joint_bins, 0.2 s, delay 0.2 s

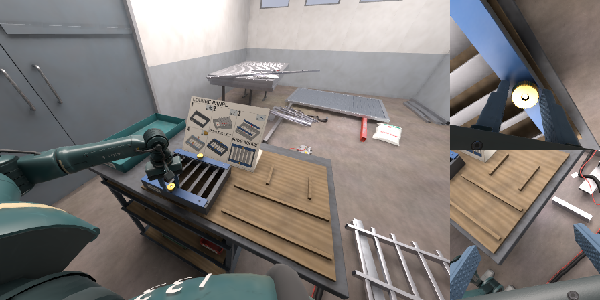R joints -7 55 51 123 -81 100 -19, 348 -391 289, 53 48 -70, 64 -77 -4, 110. L joints 57 71 -67 113 -103 86 -103, 395 341 81, 0 0 -100, -61 79 0, 37. Torso joints 457. Base. Camera 111 28 538, 75 26 -61, 32 -95 0

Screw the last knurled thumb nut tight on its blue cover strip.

128 128 128 128 128 128 128 255 126 128 130 128 128 129 171 85 128 128 128 128
